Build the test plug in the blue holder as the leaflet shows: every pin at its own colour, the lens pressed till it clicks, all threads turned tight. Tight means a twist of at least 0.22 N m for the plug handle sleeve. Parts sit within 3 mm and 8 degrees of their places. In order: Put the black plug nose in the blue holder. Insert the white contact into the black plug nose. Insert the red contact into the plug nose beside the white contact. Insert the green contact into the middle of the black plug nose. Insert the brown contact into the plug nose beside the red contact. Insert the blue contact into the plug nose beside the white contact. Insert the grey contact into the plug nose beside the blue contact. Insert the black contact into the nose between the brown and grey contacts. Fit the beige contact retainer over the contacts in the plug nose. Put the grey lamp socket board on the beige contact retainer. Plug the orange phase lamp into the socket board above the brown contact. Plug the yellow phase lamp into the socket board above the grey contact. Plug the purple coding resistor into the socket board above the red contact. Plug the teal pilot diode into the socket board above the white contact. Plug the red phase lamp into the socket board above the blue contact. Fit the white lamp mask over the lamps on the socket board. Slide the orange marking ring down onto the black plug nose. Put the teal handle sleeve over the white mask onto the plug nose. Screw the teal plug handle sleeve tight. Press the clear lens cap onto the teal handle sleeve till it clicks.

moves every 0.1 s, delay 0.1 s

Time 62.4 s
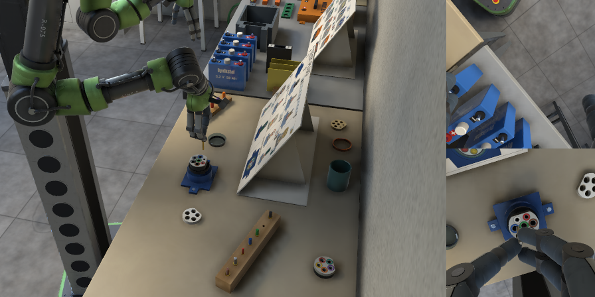C539 R489700507501599490459491409000t500492645i512506647m488504645e398648473 L470689646500600500444500583126t500575645i512426647m488426647e411653583

R500518499
R500519499499500499500
R500518500
R499516500
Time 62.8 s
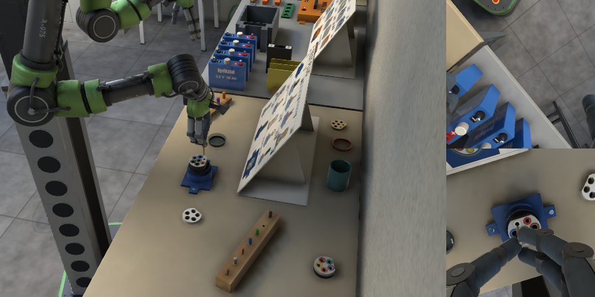C539 R489705506502599489459491409000t500492645i512506647m488504645e398647473 L470689646500600500444500583126t500575645i512426647m488426647e411653583

R499515500
R499515500
R499516500
R500514500
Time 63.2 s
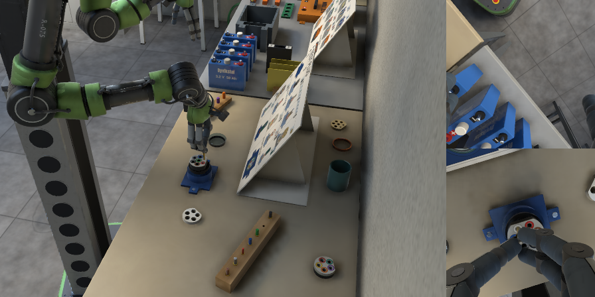C539 R489710506502599488459490409000t500492645i512506647m488504645e398647473 L470689646500600500444500583126t500575645i512426647m488426647e411653583

R500512500
R500509500
hold
hold
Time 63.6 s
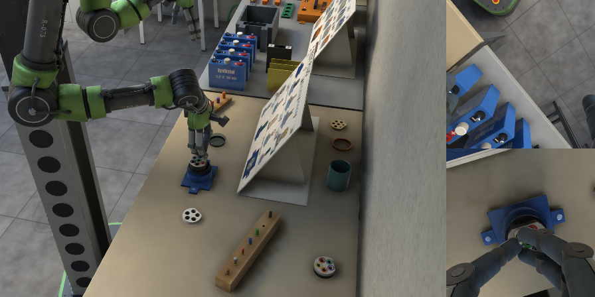C539 R489714506502599488459490409000t500492645i512506647m488504645e399648473 L470689646500600500444500583126t500575645i512426647m488426647e411653583

hold
hold
Rt500501500i500498499
Rt500499500i500499500
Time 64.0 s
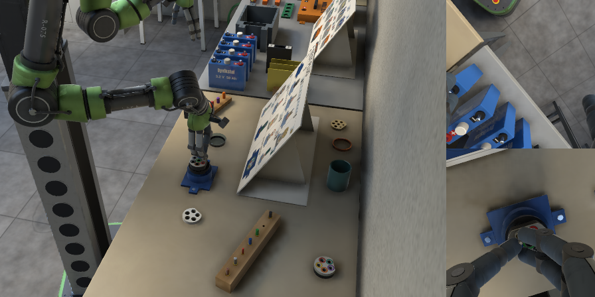C539 R489715506502599488459490409000t500492645i512506647m488504645e399648473 L470689646500600500444500583126t500575645i512426647m488426647e411653583

Rt500498500i500501500m500502500
Rt500497500i500503500m500503500
Rt500496500i500504500m500505500
Rt500494500i500508500m500508501
